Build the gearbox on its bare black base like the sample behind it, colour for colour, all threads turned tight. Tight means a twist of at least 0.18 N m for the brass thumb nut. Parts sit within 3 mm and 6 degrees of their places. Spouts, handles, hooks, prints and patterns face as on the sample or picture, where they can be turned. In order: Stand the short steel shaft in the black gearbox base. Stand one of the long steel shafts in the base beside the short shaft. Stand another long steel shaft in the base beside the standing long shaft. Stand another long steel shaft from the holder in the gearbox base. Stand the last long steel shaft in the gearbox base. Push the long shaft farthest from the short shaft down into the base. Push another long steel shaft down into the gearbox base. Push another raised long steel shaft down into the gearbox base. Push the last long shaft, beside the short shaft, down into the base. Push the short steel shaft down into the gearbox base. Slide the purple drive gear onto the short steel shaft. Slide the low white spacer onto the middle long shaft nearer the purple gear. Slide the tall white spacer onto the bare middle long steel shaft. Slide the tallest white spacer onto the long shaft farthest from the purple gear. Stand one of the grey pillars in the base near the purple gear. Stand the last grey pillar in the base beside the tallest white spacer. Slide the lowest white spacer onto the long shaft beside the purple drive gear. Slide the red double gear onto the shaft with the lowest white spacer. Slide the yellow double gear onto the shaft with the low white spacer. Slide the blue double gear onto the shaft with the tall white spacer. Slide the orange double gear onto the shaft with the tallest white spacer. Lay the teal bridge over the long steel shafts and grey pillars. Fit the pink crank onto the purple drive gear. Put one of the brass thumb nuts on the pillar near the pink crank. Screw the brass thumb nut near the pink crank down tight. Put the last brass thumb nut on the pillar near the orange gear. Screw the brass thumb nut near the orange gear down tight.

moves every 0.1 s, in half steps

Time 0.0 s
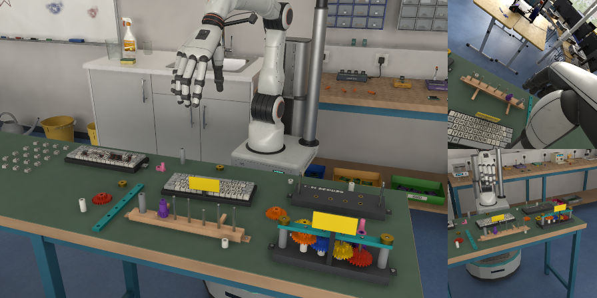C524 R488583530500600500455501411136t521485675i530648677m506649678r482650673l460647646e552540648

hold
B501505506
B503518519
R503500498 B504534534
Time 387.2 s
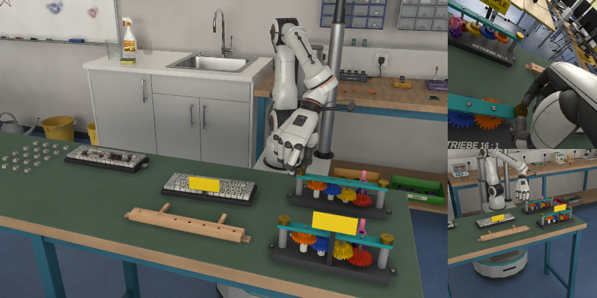C524 R557642517500600500436500423009t524544654i525587656m509561600r486557589l470556581e559554645

Rt502517493i503483491m500500495r500500496
R500498500500508500500i503483492m500500496r500501496l501501497
R500498500500522500500m500500496r499501496l500501497
R500498500500526500500t503517493m500500496r499501496l500501497
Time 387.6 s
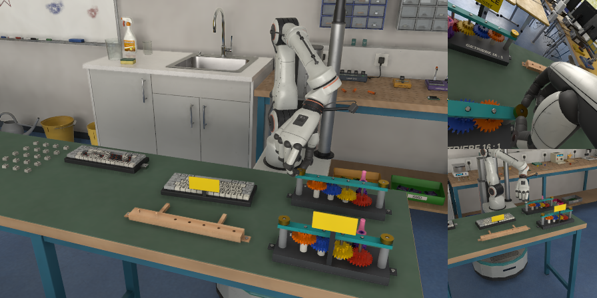C524 R558642517500600500428500430008t522544654i525587656m509561594r486558584l470558576e559554644

R500498500500516500500m500500496r499501496l500501497
Rm500501497r500501497l500501497
hold
Rm500502498r500502498
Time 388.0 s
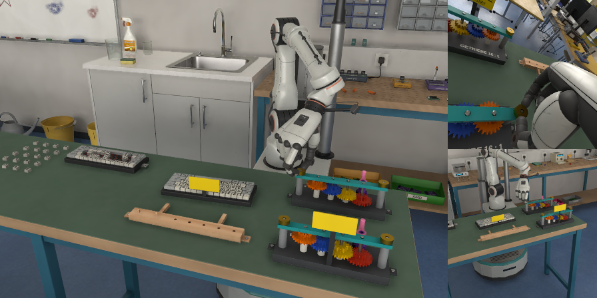C524 R558642517500600500426500433009t522545654i525587656m509562590r486559581l469559573e559554642

R498498501500518500500
R499498503502554499500
R501500502502564499500
R501500502501540502500
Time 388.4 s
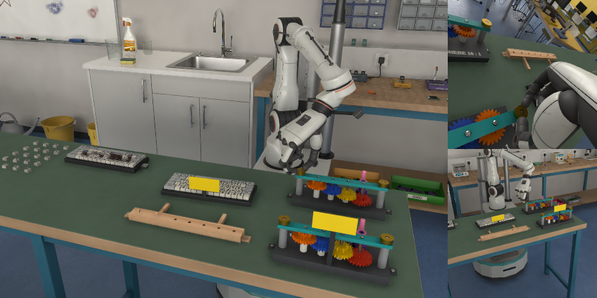C524 R558642517500600499408500461009t519545654i525586656m509564589r486560580l469559573e560552634

hold
R499500503t509517493r499501499
hold
Rt505510496i502491496
Rt500501500i500499500r501500500
Rt500499500i500501500
Rt500498500i499502500
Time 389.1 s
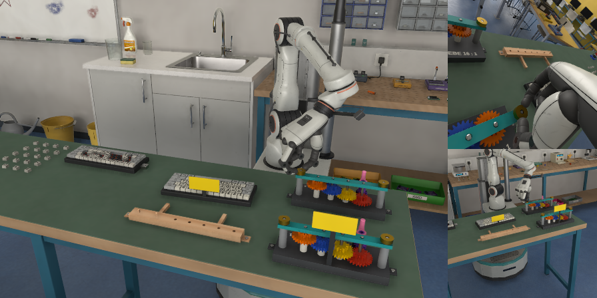C524 R558642517500600500407500463011t518544654i525587656m509564589r486561580l469559573e561552631

Rt501498500i500502500
Rt501498500i500502500
Rt500496500i499503500
Rt500498500
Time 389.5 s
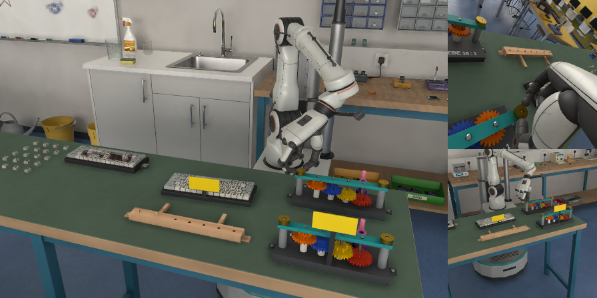C524 R558642517500600500407500463014t519541654i525590656m509564589r487561580l469559573e561552631

Rt502499500i500503500m500499506r499498505l500498504
Rt504500501i500502500m500499508
Rm500500508r500496506l501497505
Rt503500500m500500508r500499507l501499506
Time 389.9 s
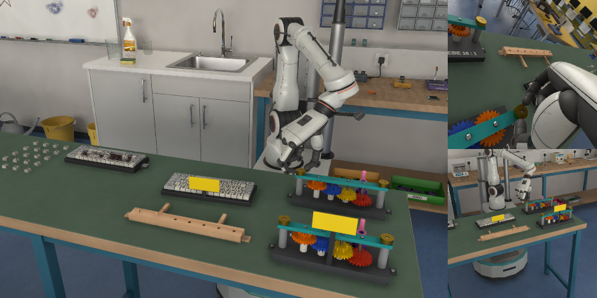C524 R558642517500600500407500463017t522539655i525593656m509563597r486558585l469556577e561552631

Rm500499507r500500506l501499505
Rm500499506r500501505l501500505
Rm500500503r500500503
Rr500500503
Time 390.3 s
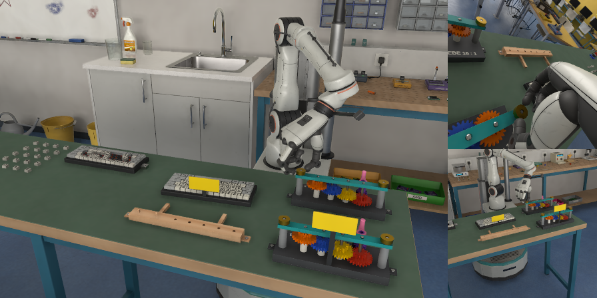C524 R558642517500600500407500463017t524539654i524593656m509562605r486557593l470556584e561552631

Rl500500501
R498488501
R498466501
R498446501
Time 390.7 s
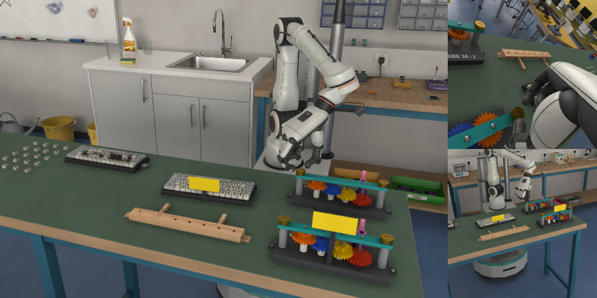C524 R558637517500600500407500463017t524539654i524593656m509562605r486557594l470555585e561552632

R499440503
R499454503
R500476500
hold
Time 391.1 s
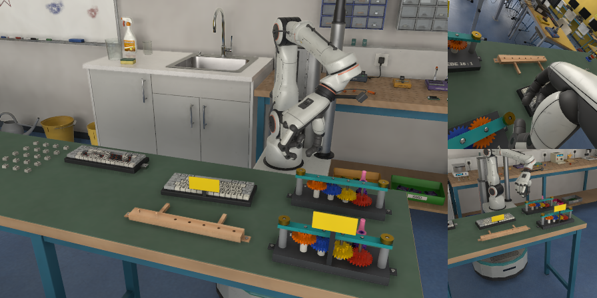C524 R558629517500600500407500463017t524539654i524593656m509562605r486557594l470555585e560552634

hold
hold
hold
hold
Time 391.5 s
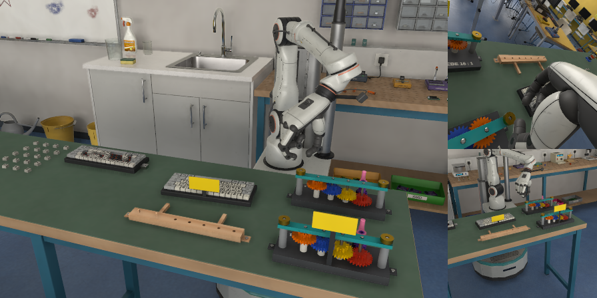C524 R558630517500600500407500463017t524539654i524593656m509562605r486557594l470555585e560552634

hold
hold
hold
hold
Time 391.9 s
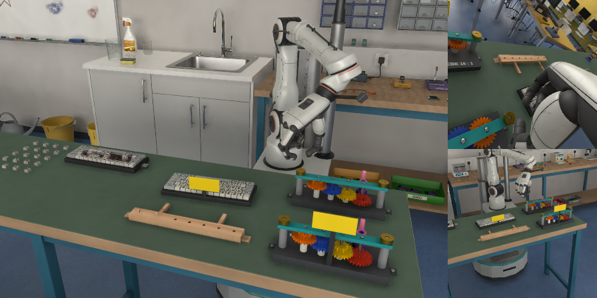C524 R558630517500600500407500463017t524539654i524593656m509562605r486557594l470555585e560552634

done
